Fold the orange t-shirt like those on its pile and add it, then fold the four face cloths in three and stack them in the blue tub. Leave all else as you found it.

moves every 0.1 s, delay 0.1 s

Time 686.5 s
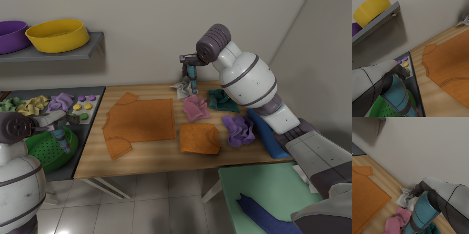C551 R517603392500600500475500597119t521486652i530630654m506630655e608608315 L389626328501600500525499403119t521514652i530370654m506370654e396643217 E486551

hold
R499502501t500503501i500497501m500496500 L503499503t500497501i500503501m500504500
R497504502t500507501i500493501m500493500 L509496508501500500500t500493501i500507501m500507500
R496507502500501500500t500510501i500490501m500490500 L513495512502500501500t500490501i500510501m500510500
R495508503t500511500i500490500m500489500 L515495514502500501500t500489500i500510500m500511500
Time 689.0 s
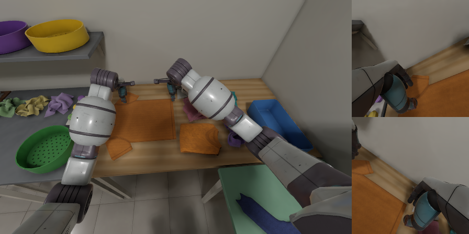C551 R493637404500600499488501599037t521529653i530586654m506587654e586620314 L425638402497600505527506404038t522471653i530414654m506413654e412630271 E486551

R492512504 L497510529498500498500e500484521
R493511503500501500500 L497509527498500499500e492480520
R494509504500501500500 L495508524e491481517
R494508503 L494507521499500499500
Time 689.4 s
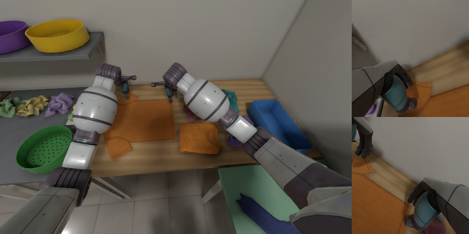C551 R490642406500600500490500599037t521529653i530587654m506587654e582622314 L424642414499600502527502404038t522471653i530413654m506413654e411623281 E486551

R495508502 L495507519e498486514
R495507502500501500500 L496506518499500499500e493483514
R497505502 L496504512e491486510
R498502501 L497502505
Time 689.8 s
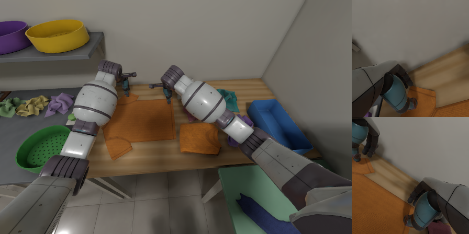C551 R488645407500600500491500600037t521529653i530587654m506587654e580622314 L422645421500600500527500404038t522471653i530413654m506413654e409616286 E486551

hold
hold
R501500500
hold
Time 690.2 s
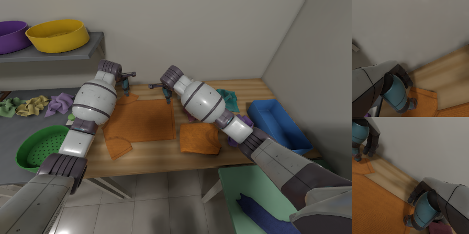C551 R488645407500600500491500600037t521529653i530587654m506587654e580622314 L422645421500600500527500404038t522471653i530413654m506413654e409616286 E486551

hold
hold
hold
R501502500 L500502500
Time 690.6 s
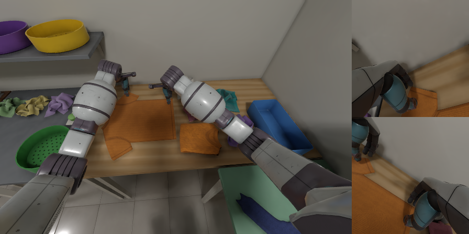C551 R488645407500600500491500600037t521529653i530587654m506587654e580622314 L422645421500600500527500404038t522471653i530413654m506413654e409616286 E486551

R501504500 L501504499
R500507500 L501506498500501500500
R500508500 L502507498
R500508500 L501508498500501500500
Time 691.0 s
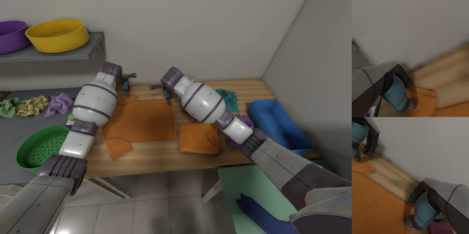C551 R488648407500600500491500600037t521529653i530587654m506587654e580623313 L422647421500600500527500404038t522471653i530413654m506413654e409617285 E486551

R500508499 L501508498499501500500
R500507499 L501507498500501500500
R500507499 L501506499500501500500
hold
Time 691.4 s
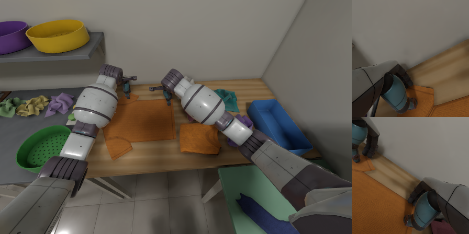C551 R488649408500600500491500600036t521530653i530587654m506587654e580624313 L423650420500600500525500403037t522470653i530413654m506413654e409618285 E486551

R500507500 L500502501
hold
Rt500499500
Rt500499501m500499501 Lt500501500
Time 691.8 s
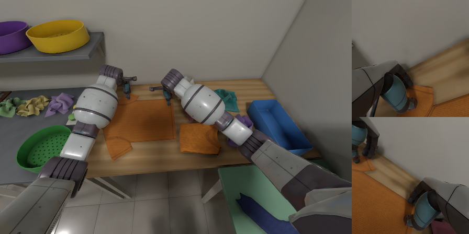C551 R488649408500600500491500600036t521530653i530587654m506587654e580624313 L423650420500600500525500403037t522470653i530413654m506413654e409618285 E486551

R500506500499500500500t500502500i500498500m500498500 L500502501499500500500t500497500i500503500m500502500
R500505501496500499500t500504500i500496500m500496500 L499503502496500499500t500496500i500504500m500504500
R500504501495500499500t500504500m500495500 L499503502495500499500t500496500i500505500
Rt500504500i500496500 Lt500496500i500505500m500504500
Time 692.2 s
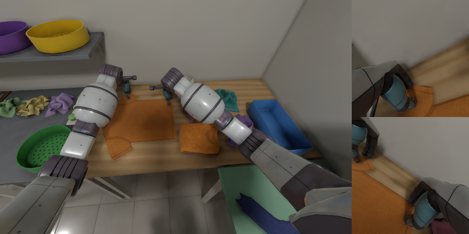C551 R488649408500600496491504600030t521533653i530584654m506583654e579623314 L422650420501600497525497403031t522467653i530416654m506416654e409616287 E486551

Rt500503500i500496500m500496500 L500504500t500496500i500504500m500504500
Rt500503500i500496500m500495500 Li500505500m500504500
Rt500504500i500496500 Lt500497500i500504500m500504500
Rt500504500i500496500m500495500 Lt499497500i500504500m500504500
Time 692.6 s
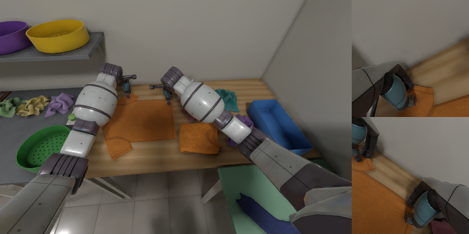C551 R488649408500600496491504600022t521536653i530580654m506578654e579623314 L422650420501600496525496403022t522463653i530422654m506421654e409616287 E486551

Rt500504500i500496500m500495500 Lt499496500i500504500m500504500
Rt500504500i500496500 Lt500496500i500504500m500504500
Rt500504500i500496500m500495500 Lt500496500i500504500m500504500
Rt500504500m500496500 Lt500496500i500504500m500504500
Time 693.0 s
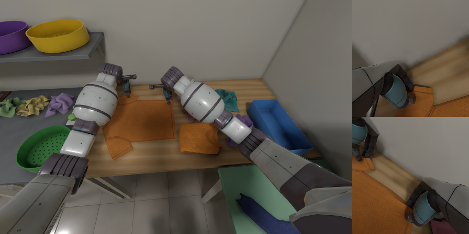C551 R488649408500600496491504600012t522541653i529575654m506573654e579623314 L422650420501600496525496403013t521459653i529426654m506426654e409616287 E486551

Rt500505500i500497500m500496500 Lt500496500i500504500m500504500
Rt500505500i500497501m500496500 Lt500496500i500504500m500504500
Rt500505500i500497501m500496501 Lt500496500i500504500m500504500
Rt500505500i500496500m500495500 Lt500495500i500504500m500504500
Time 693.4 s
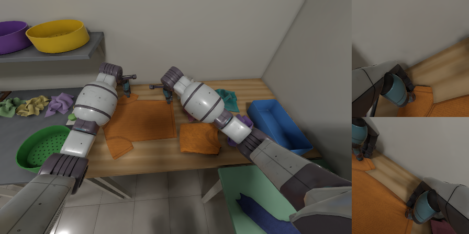C551 R488649408500600496491504600004t522545654i529571655m506568655e579623314 L422650420501600496525496403004t522455653i529431654m506430654e409616287 E486551

Rt499506500i500494500m500494500 Lt500495500i500504500m500505500
Rt499506500i501494500m500494500 Lt500495500i500504500m500505500
Rt499507499i501494500 Lt500494499i500505500m500505500
Rt500504499i500493499m500498499 Lt500494499i501500500m500505500
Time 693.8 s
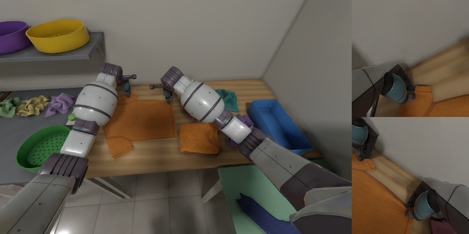C551 R488648408500600496491504600000t522547655i530567656m506563656e579623314 L422650420501600496525496403000t522453654i529434655m506436655e409616287 E486551

Rt501517494i499490496m500494497 Lt501485495i500509496m500503498
Rt503530488i499482492m501490494 Lt503471489i499518492m501507496
Rt504541482i499476488m501486493 Lt505461482i498526488m501510494
Rt504540482
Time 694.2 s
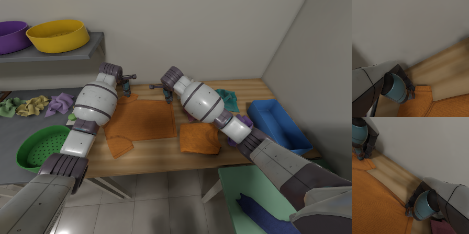C551 R488649408500600496491504600000t522549654i531565655m505561654e578623314 L422650420501600496525496403000t521451654i530433655m506441652e409616287 E486551

Lm500507496
Rm503490494 Lt505465483
hold
hold
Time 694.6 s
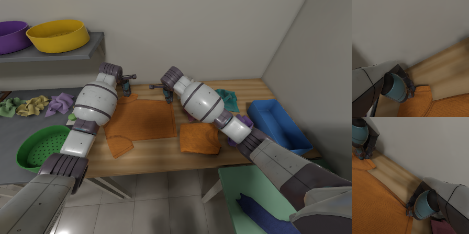C551 R488649408500600496491504599000t521549654i529566655m504559654e579623314 L422650420501600496525496403000t520447653i532435655m505443651e409616287 E486551

R501503500500500500500 L501501499501500500500
R501501500501500500500e505499500 L501498498502500500500
R501498499503500500500 L501494496505500501500
R501494498504500500500 L501489495507500502500
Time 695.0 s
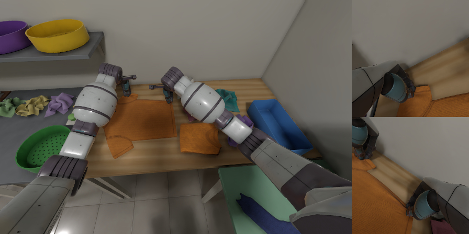C551 R488648407500600498491502600000t521550654i529566655m504559654e580623314 L423648419500600500525500403000t520447653i532435655m505443651e409618284 E486551

R500492497504500500500 L500488494507500502500
R500492498504500500500 L500487494507500502500
R499495498504500500500 L501491495506500502500
R499497499503500500500 L501494497504500501500
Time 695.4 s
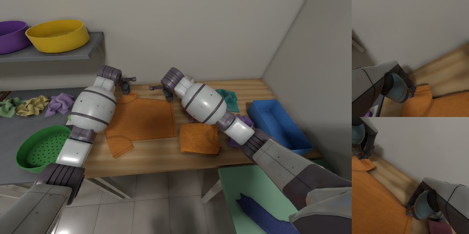C551 R488645406500600504491496600000t521550654i529566655m504559654e582623313 L423643417497599510525510404000t520446653i532435655m505443651e406622279 E486551

R500498500 L500497498
hold
hold
hold
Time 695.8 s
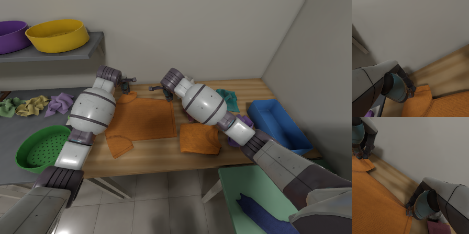C551 R488644406500600505491495599000t521550654i529566655m504559654e582623313 L423642417497599511525512404000t520446653i532435655m505443651e406622278 E486551

hold
hold
R500501499
hold
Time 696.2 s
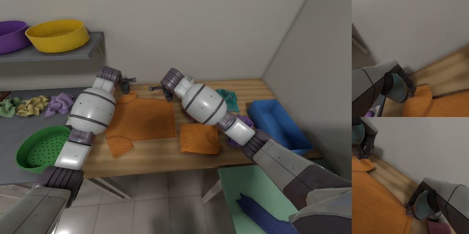C551 R488644406500600505491495599000t521550654i529566655m504559654e582623313 L423642417497599511525512404000t520446653i532435655m505443651e406622278 E486551

hold
hold
hold
R500499499501500500500 L500497498501501500500
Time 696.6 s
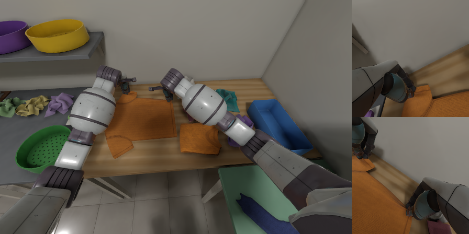C551 R488644406500600505491495599000t521550654i529566655m504559654e582623312 L423642417497599511525511404000t520446653i532435655m505443651e406622278 E486551

R500498499 L500493495502501500500
R500498498502499500500 L500491492503501501500
R500498497503499501500 L501490492503501501500
R501498496503499501500 L501490491502501500500
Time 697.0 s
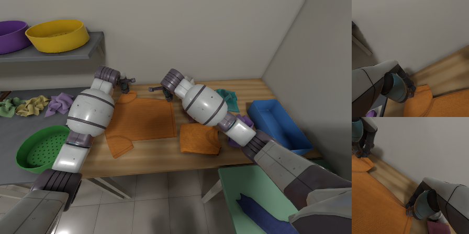C551 R488643405499600508490492599000t521550654i529566655m504559654e583624312 L423639414496599515523515404000t520446653i532435655m505443651e404623275 E486551

R501497497503500500500 L501489490502502500500
R501498497503500500500 L501489487503502501500e489503488
R500499495503499500500 L501489485504502501500
R501498495504499500500 L502490482504502501500
